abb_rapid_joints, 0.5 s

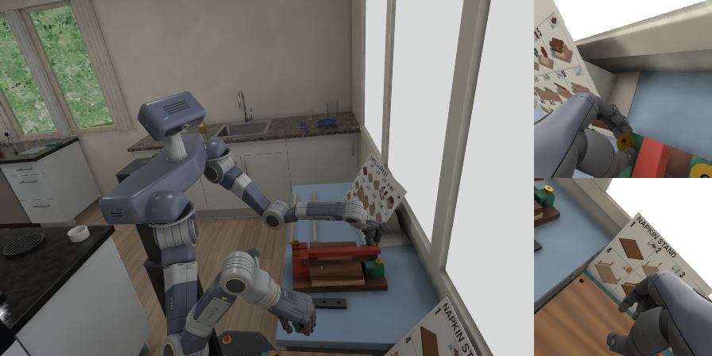R joints 73 45 -41 115 55 -105 -6, 414 -360 242, 0 0 -100, 99 17 0, 18, tips 15 24 125, 16 69 125, 7 44 74, -10 40 66, -22 39 59. L joints -18 55 0 43 -35 -84 68, 671 126 96, 0 1 -100, -63 -77 -1, 16, tips 15 -33 123, 23 -62 124, 7 -65 124, -10 -42 56, -22 -42 51. Torso joints 658. Base. Camera 487 -846 887, -18 88 -43, 98 13 -13
T_ROB_R: MoveAbsJ [73.1,45.2,-41.0,115.3,54.6,-105.0,-6.4], vmax, fine, tool0;
T_ROB_R: g_MoveTo 17.8;
T_ROB_R: Set_thumb [15.0,23.6,124.8];
T_ROB_R: Set_index [15.6,69.1,125.4];
T_ROB_R: Set_middle [6.6,43.7,73.8];
T_ROB_R: Set_ring [-9.9,40.0,65.7];
T_ROB_R: Set_little [-21.6,39.1,59.0];
T_ROB_L: MoveAbsJ [-17.9,55.4,0.2,42.9,-34.8,-83.8,67.8], vmax, fine, tool0;
T_ROB_L: g_MoveTo 16.0;
T_ROB_L: Set_thumb [14.8,-32.6,123.1];
T_ROB_L: Set_index [23.2,-62.4,124.4];
T_ROB_L: Set_middle [7.1,-64.8,124.3];
T_ROB_L: Set_ring [-9.8,-42.3,56.2];
T_ROB_L: Set_little [-21.9,-41.6,51.1];
Set_torso [658.4];
Set_base [0.0,0.0,0.0];

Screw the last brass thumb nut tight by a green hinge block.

T_ROB_R: MoveAbsJ [73.2,45.2,-40.9,115.2,54.6,-104.9,-6.5], vmax, fine, tool0;
T_ROB_R: g_MoveTo 17.7;
T_ROB_R: Set_thumb [15.2,22.8,124.8];
T_ROB_R: Set_index [15.5,69.0,125.4];
T_ROB_R: Set_middle [6.5,43.9,73.9];
T_ROB_R: Set_ring [-9.9,39.9,65.7];
T_ROB_R: Set_little [-21.4,39.1,59.0];
T_ROB_L: MoveAbsJ [-15.3,49.2,-0.1,53.9,-27.6,-77.7,48.2], vmax, fine, tool0;
T_ROB_L: g_MoveTo 0.3;
T_ROB_L: Set_thumb [19.7,-64.4,108.4];
T_ROB_L: Set_index [20.7,-46.6,118.5];
T_ROB_L: Set_middle [5.8,-48.6,117.9];
T_ROB_L: Set_ring [-9.9,-42.0,56.1];
T_ROB_L: Set_little [-21.6,-41.7,50.9];
